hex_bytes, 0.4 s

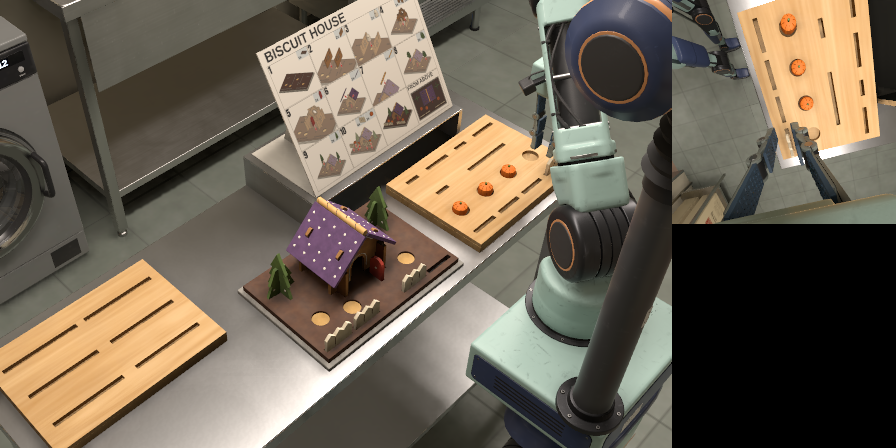R 422 1067 1324, 0 100 0, -71 0 71, 26. Base. Camera 1196, 0 70 71, 100 0 0

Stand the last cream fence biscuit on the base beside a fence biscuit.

56C805943800800800CFC800800800
